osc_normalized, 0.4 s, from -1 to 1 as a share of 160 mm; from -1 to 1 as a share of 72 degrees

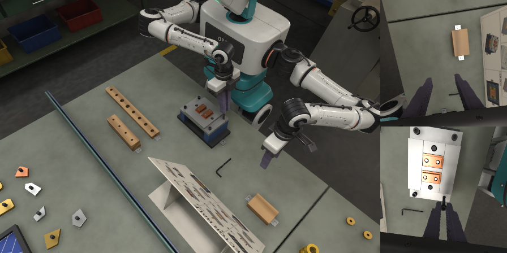R 258 145 158, 0 18 -98, -100 0 0, 12. L 329 418 191, 0 0 -100, 100 0 0, 53. Base. Camera 820 542 983, -39 -42 -82, -74 67 1

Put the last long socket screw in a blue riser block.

[0.000, 0.000, -0.063, 0.000, 0.000, 0.000, 1.00, 0.000, 0.000, 0.000, 0.000, 0.000, 0.000, 0.17, 0.000, 0.000, 0.000]
